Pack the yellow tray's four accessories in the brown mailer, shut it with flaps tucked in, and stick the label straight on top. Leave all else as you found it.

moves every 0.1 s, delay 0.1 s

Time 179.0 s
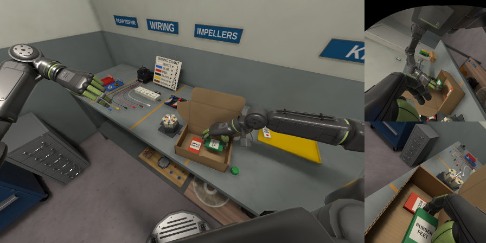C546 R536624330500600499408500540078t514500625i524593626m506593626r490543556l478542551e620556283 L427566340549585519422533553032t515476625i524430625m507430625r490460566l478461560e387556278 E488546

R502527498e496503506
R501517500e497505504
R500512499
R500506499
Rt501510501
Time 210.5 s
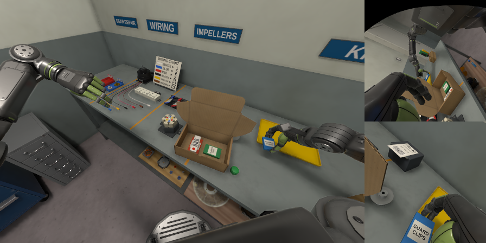C546 R595612326486599505522498597064t515504624i524583625m506583625r490543556l478542551e628541233 L427566340549585519422533553032t515476625i524430625m507430625r490460566l478461560e387556278 E488546

R478497485499480500500
R477497485499480500500
R475496486500481500500
R473496487500481500500
R470496489500481500500e501501506
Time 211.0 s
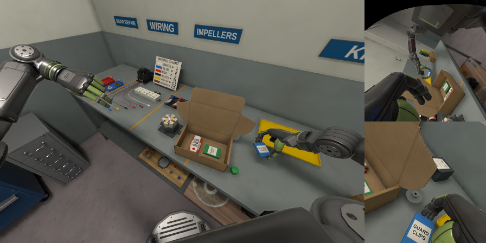C546 R583611319486599499486499599064t515504624i524583625m506583625r490543556l478542551e627536233 L427567340549585519422533553032t515476625i524430625m507430625r490460566l478461560e386556278 E488546

R466496491499481500500
R461496494499481500500
R455496500500482500500
R449496507500484500500
R447496514500487500500
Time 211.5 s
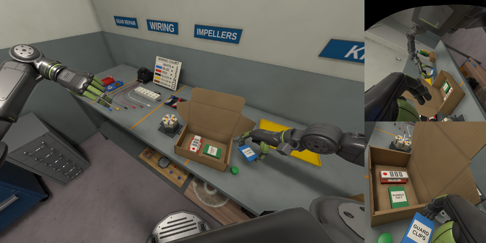C546 R562609317487599494453500588064t515504624i524583625m506583625r490543556l478542551e629543247 L427566340549585519422533553032t515476625i524430625m507430625r490460566l478461560e387556278 E488546

R448498519500489500500
R450503522500491500500
R455511520500493500500
R470527512500496500500
R486540504501498500500
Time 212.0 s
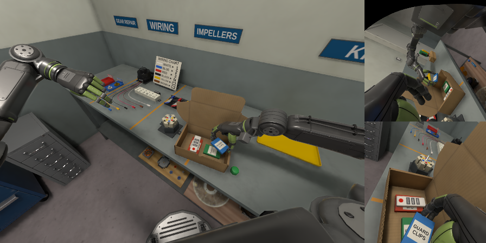C546 R536612327489599491438500579064t515504624i524583625m506583625r490543556l478542551e623559276 L427567340549585519422533553032t515476625i524430625m507430625r490460566l478461560e387556278 E488546

R496538499
R500529498
R501520499500500500500
R500513499
R500507499
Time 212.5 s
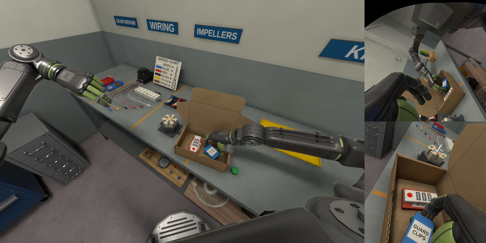C546 R534629327489599491437500578064t515504624i524583625m506583625r490543556l478542551e621564279 L427566340549585519422533553032t515476625i524430625m507430625r490460566l478461560e386556278 E488546

Rt502512500m499494500
hold
hold
hold
hold
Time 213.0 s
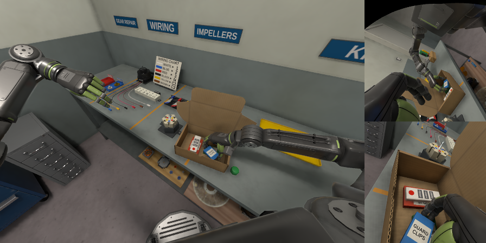C546 R534631327489599491437500578064t516504625i524584625m506582626r490543556l478542551e621564279 L427566340549585519422533553032t515476625i524430625m507430625r490460566l478461560e386556278 E488546

R501499499t499512500
hold
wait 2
Rt500506500i500497500m500497499
R500500500t501500500i500500501m500499500
Rt500498500i500502500m500502500
